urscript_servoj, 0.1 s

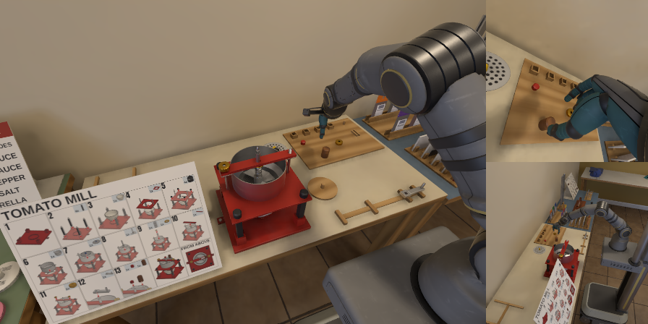R joints -23 44 -34 93 11 17 24, 600 -67 925, -1 0 -100, 86 -51 -1, 31, tips 13 9 105, 13 70 106, 5 36 62. Torso joints 590. Base. Camera 41 370 1409, 71 -18 -68, -30 -95 -6
servoj([-0.4000, 0.7667, -0.5990, 1.6233, 0.1968, 0.2952, 0.4241])
rq_move(156)
set_thumb([0.013, 0.009, 0.105])
set_index([0.013, 0.070, 0.106])
set_middle([0.005, 0.036, 0.062])
set_torso([0.590])
set_base([0.000, 0.000, 0.0000])

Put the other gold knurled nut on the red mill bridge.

servoj([-0.1283, 0.9004, -0.4315, 1.4645, 0.2196, 0.2335, 0.2860])
set_thumb([0.013, 0.010, 0.104])
